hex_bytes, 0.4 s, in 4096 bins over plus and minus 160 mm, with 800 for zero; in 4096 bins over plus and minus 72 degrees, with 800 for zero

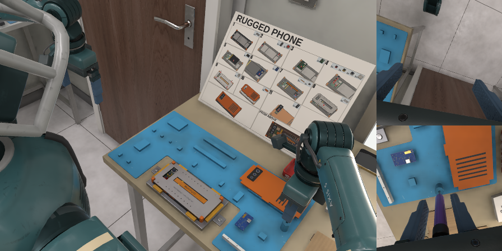R 239 571 366, -1 100 1, 67 0 74, 36. L -260 492 658, -1 100 2, -83 -2 56, 110. Base. Camera 1495, 2 68 73, 100 -3 0

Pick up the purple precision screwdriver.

8087FC7FF800800800FFF800800800800800800000800800800
